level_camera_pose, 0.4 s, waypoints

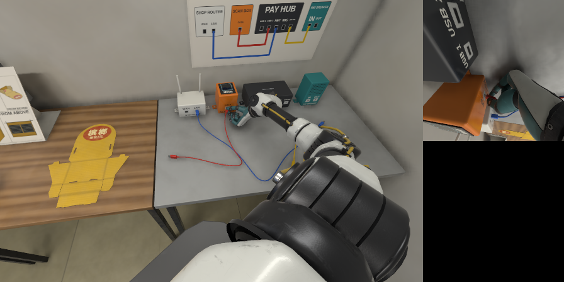R 86 625 662, -82 14 56, 7 99 -14, 0, tips 16 37 124, 16 54 125, 7 45 63, -10 43 57, -22 41 51. Base. Head -43 52. Camera 662, 1 79 61, 100 -1 0
R522656416418514556507599486000t500500500i500500500m500500500r500500500l500500500 B500500500 E500500

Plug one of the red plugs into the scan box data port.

R523656416415515551508598484000t503515494i503485493r500499501
